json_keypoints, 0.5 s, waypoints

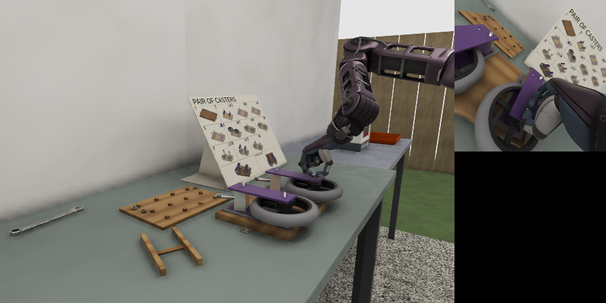R 435 -88 76, 0 0 -100, 94 -34 0, 3, tips 15 27 90, 15 48 92, 6 37 53, -8 34 48, -18 34 44. Base. Camera 372 726 307, 34 -92 -21, -94 -35 1
{"arm": {"points": [435.5, -88.2, 196.4, 424.4, -84.2, 76.4, 446.1, -92.2, 76.3], "thumb": [14.8, 27.0, 89.8], "index": [15.4, 48.1, 92.0], "middle": [5.7, 37.3, 52.9], "ring": [-8.3, 34.0, 48.2], "little": [-18.0, 34.1, 43.6]}, "base": [0.0, 0.0, 0.000]}

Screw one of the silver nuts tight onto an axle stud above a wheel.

{"arm": {"points": [436.3, -86.8, 197.1, 419.7, -87.7, 77.2, 452.0, -86.2, 77.1], "thumb": [14.9, 22.6, 90.8], "index": [14.3, 56.4, 92.1], "middle": [5.7, 37.3, 57.9], "ring": [-8.3, 34.0, 49.2], "little": [-18.0, 34.1, 44.6]}, "base": [0.1, -0.2, 0.000]}
